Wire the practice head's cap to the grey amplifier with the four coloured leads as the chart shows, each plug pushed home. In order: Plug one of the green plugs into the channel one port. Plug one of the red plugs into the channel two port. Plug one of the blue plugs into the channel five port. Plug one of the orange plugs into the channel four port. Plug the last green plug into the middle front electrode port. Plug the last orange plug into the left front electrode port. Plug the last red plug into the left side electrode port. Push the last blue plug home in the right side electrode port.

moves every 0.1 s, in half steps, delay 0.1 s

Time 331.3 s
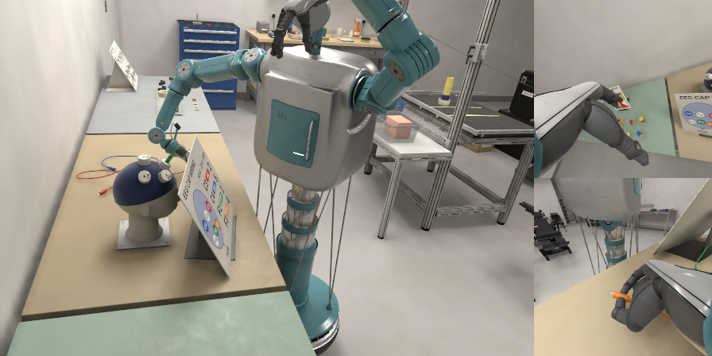C526 R447686644552572546567500426002t518534606i519557608m507545563e432595662 L518536487500600500565500576096t515512623i521394624m504394625e585536486

R490470482494494500500
R480460462486488502500
R472458450480486504500
R470458446476484506500
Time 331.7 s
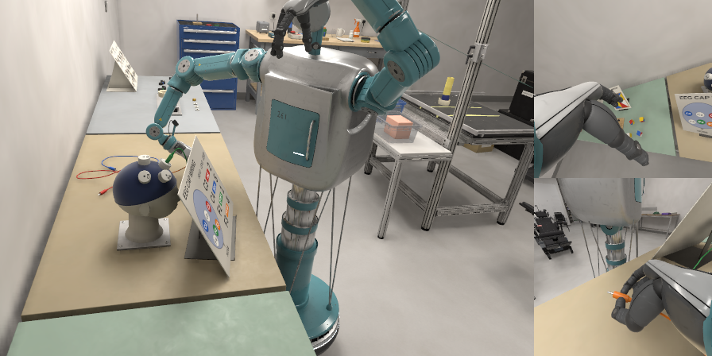C526 R444680639549575544571495430002t518534606i519557608m507545563e431591662 L518536487500600500565500576096t515512623i521394624m504394625e585536486

R470460444476482506500
R472464444476482506500
R472468442474482506500
R472468444472482506500
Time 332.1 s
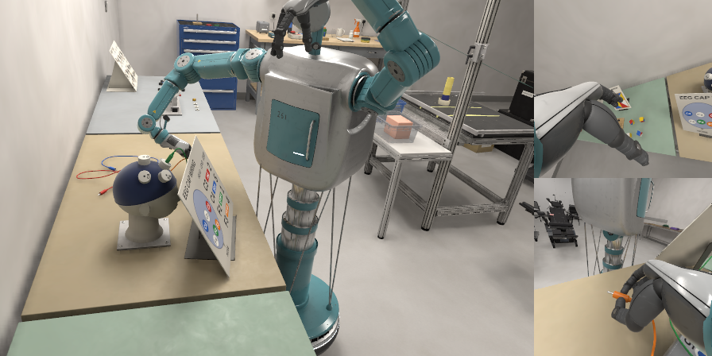C526 R438673628540584537579488440002t518534606i519557608m507545563e430589661 L518536488500600500565500576096t515512623i521394624m504394625e585536486

R474470446474482506500
R476472446474482508500
R478472446472482508500e490490480
R480472448472482508500
